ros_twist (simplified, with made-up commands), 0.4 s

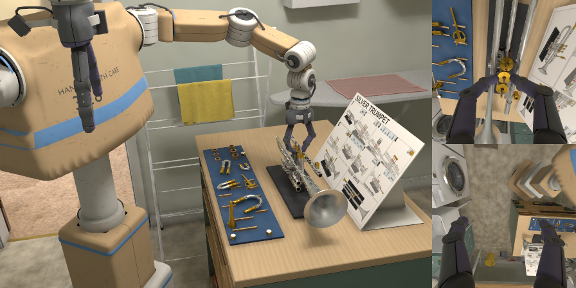R 297 -258 569, 0 0 -100, -57 82 0, 126, tips 0 -74 146, 0 74 147. L 432 471 157, -1 0 -100, 71 71 0, 18, tips 0 18 145, 0 -16 146. Base. Camera 728 -716 784, -40 80 -44, 91 42 -6

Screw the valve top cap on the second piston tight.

right_twist: {linear: {x: -0.003, y: -0.007, z: -0.001}, angular: {x: 0.00, y: 0.00, z: 0.00}}
right_gripper: {position: 0.126}
right_thumb: {thumb_x: 0.000, thumb_y: 0.000, thumb_z: 0.000}
right_index: {index_x: 0.000, index_y: 0.000, index_z: 0.000}
left_twist: {linear: {x: -0.001, y: -0.004, z: 0.003}, angular: {x: 0.01, y: 0.00, z: -1.78}}
left_gripper: {position: 0.000}
left_thumb: {thumb_x: 0.000, thumb_y: 0.015, thumb_z: 0.007}
left_index: {index_x: 0.000, index_y: -0.013, index_z: 0.010}
cmd_vel: {linear: {x: 0.000, y: 0.000}, angular: {z: 0.000}}
